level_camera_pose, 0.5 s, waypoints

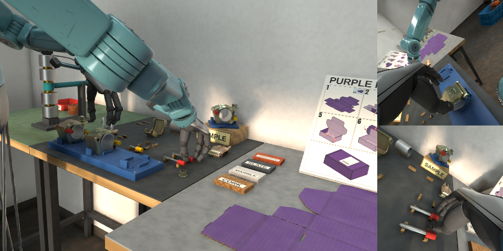R 27 314 849, -6 99 9, 76 -1 65, 25, tips 15 27 124, 21 67 126, 4 67 125. L -230 218 860, -1 100 -3, -84 1 55, 56, tips 15 -11 124, 24 -83 126, 6 -82 125. Base. Camera 335, 1 25 97, 100 -6 0
R507579462494599509576499565025t500500500i500500500m500500500 L443554465499600497416501555056t500500500i500500500m500500500 B500500500

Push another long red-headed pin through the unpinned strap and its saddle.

R507579462494599509576499565017t500505500i500497500m500497500 L443554465499600497416501555057
